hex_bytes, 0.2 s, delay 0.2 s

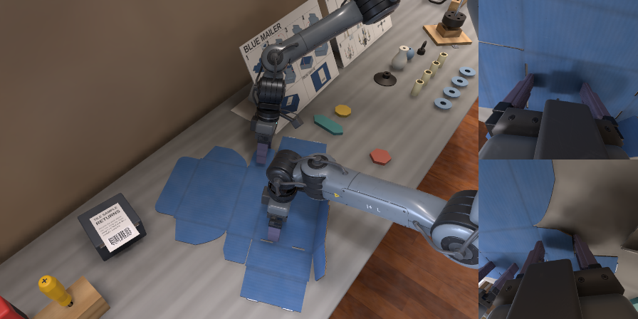R 69 812 736, -7 97 -24, 26 25 93, 60. L 96 820 506, -1 100 0, 27 0 96, 94. Base. Camera 1625, -1 75 66, 100 1 0

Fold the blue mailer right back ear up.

80173973C8007FE7FE6A7800800800800800800000800800800
